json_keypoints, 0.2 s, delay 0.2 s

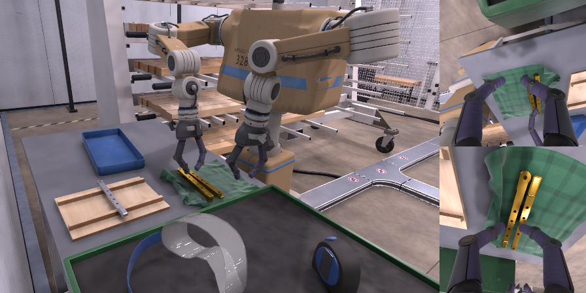R 384 21 57, 6 20 -98, -100 -3 -6, 23, tips 0 -21 144, 0 18 144. L 351 198 97, 0 -12 -99, 94 -34 4, 25, tips 0 21 146, 0 -21 146. Base. Camera 904 653 459, -66 -66 -37, -72 69 5
{"right": {"points": [377.6, -3.8, 174.1, 405.6, 21.2, 58.2, 363.1, 20.0, 55.4], "thumb": [0.0, -21.2, 144.1], "index": [0.0, 18.0, 144.2]}, "left": {"points": [350.5, 212.9, 216.3, 371.9, 190.3, 98.2, 329.3, 205.7, 96.2], "thumb": [0.0, 21.3, 145.5], "index": [0.0, -20.6, 146.3]}, "base": [0.0, 0.0, 0.000]}

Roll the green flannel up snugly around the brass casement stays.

{"right": {"points": [390.7, -26.7, 191.4, 424.0, 0.8, 76.5, 379.3, -24.3, 69.2], "thumb": [0.0, -25.3, 145.9], "index": [0.0, 23.8, 147.2]}, "left": {"points": [380.9, 181.8, 213.1, 404.0, 153.8, 96.4, 373.6, 187.1, 91.3], "thumb": [0.0, 21.1, 145.5], "index": [0.0, -20.3, 146.2]}}
